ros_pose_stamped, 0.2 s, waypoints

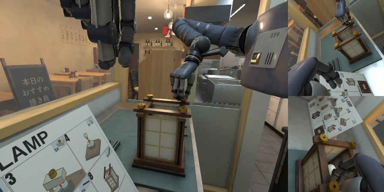R 357 -44 239, 0 0 -100, 75 66 0, 17, tips 14 30 125, 24 62 126, 6 63 125, -10 40 60, -21 40 54. L 521 369 384, 0 0 -100, 0 100 0, 20, tips 15 -29 124, 24 -65 125, 6 -64 125, -10 -40 66, -21 -39 60. Base. Camera 482 520 380, 4 -97 -24, -100 -5 2
right_pose: {position: {x: 0.3570, y: -0.0441, z: 0.2387}, orientation: {x: 0.410, y: 0.912, z: -0.002, w: 0.001}}
right_gripper: {position: 0.0175}
right_thumb: {thumb_x: 0.0144, thumb_y: 0.0298, thumb_z: 0.1246}
right_index: {index_x: 0.0243, index_y: 0.0616, index_z: 0.1255}
right_middle: {middle_x: 0.0059, middle_y: 0.0630, middle_z: 0.1252}
right_ring: {ring_x: -0.0097, ring_y: 0.0397, ring_z: 0.0601}
right_little: {little_x: -0.0210, little_y: 0.0397, little_z: 0.0542}
left_pose: {position: {x: 0.5205, y: 0.3694, z: 0.3842}, orientation: {x: -0.001, y: -1.000, z: 0.000, w: 0.000}}
left_gripper: {position: 0.0202}
left_thumb: {thumb_x: 0.0148, thumb_y: -0.0292, thumb_z: 0.1241}
left_index: {index_x: 0.0236, index_y: -0.0646, index_z: 0.1252}
left_middle: {middle_x: 0.0065, middle_y: -0.0642, middle_z: 0.1251}
left_ring: {ring_x: -0.0098, ring_y: -0.0403, ring_z: 0.0661}
left_little: {little_x: -0.0214, little_y: -0.0391, little_z: 0.0596}
base: {forward: 0.0000, left: 0.0000, turn_left: 0.000}

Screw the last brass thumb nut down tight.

right_pose: {position: {x: 0.3584, y: -0.0436, z: 0.2387}, orientation: {x: 0.584, y: 0.812, z: -0.002, w: 0.000}}
right_gripper: {position: 0.0025}
right_thumb: {thumb_x: 0.0164, thumb_y: 0.0419, thumb_z: 0.1211}
right_index: {index_x: 0.0232, index_y: 0.0558, index_z: 0.1235}
right_middle: {middle_x: 0.0059, middle_y: 0.0571, middle_z: 0.1233}
right_ring: {ring_x: -0.0098, ring_y: 0.0397, ring_z: 0.0587}
right_little: {little_x: -0.0209, little_y: 0.0403, little_z: 0.0522}
left_pose: {position: {x: 0.5209, y: 0.3695, z: 0.3838}, orientation: {x: -0.001, y: -1.000, z: 0.001, w: 0.000}}
left_gripper: {position: 0.0204}
left_thumb: {thumb_x: 0.0147, thumb_y: -0.0291, thumb_z: 0.1245}
left_index: {index_x: 0.0233, index_y: -0.0645, index_z: 0.1257}
left_middle: {middle_x: 0.0065, middle_y: -0.0641, middle_z: 0.1251}
left_ring: {ring_x: -0.0099, ring_y: -0.0402, ring_z: 0.0653}
left_little: {little_x: -0.0208, little_y: -0.0392, little_z: 0.0591}
